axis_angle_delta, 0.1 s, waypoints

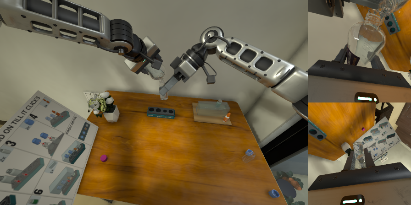R 466 -8 289, -26 65 -72, -91 9 41, 26. L 576 35 323, 63 -35 -69, -32 70 -64, 60. Base. Camera 121 5 568, 71 4 -70, 6 -100 0

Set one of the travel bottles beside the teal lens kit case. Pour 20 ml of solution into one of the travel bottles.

right position: -0.1 0.0 0.0; rotation: -0.19 -0.51 -0.84 0.2; gripper: 0.0
left position: -0.1 0.0 -0.1; rotation: -0.60 0.78 0.18 0.3; gripper: 5.0
base: 0.0 0.0 0.0
